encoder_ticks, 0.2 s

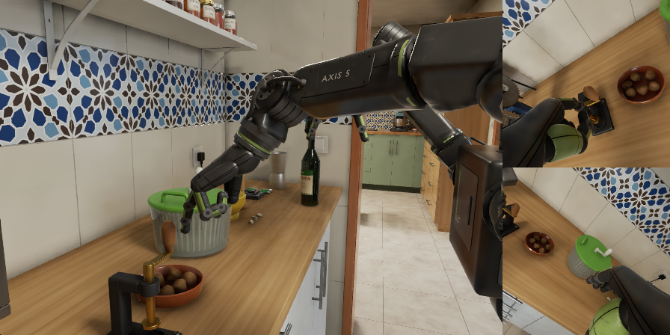R joints 138 19 -83 102 -78 98 -96, 361 -2 1226, 0 0 -100, 100 0 0, 96, tips 15 -12 123, 21 106 124, 4 106 125, -13 107 122, -28 104 102. L joints -23 133 30 103 102 -60 53, 496 321 1100, -6 -2 -100, -97 -25 7, 0, tips 33 -78 95, 29 -110 121, 5 -40 64, -10 -38 58, -22 -37 55. Torso joints 372. Camera 272 831 1294, 32 -93 -17, -94 -33 1
3615,2268,1102,3211,1163,3161,960,96,15,-12,123,21,106,124,4,106,125,-13,107,122,-28,104,102,1790,3559,2393,3219,3208,1365,2653,0,33,-78,95,29,-110,121,5,-40,64,-10,-38,58,-22,-37,55,372

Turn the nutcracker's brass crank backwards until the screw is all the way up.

3615,2269,1102,3212,1164,3161,960,96,15,-12,123,21,106,124,4,106,125,-13,107,122,-28,104,102,1749,3587,2402,3198,3205,1390,2669,0,33,-78,95,29,-111,121,5,-40,64,-10,-37,59,-22,-38,55,372
